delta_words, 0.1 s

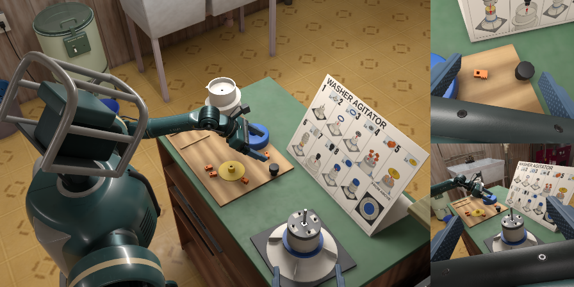R 117 865 480, 8 6 99, 99 -11 -7, 110. L 65 1104 1074, 76 65 1, 1 0 -100, 103. Base. Camera 1202, -6 71 70, 100 8 0

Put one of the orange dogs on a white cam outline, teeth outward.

R right 0 L left 6 down 6 away 21 ccw 5 B500500500
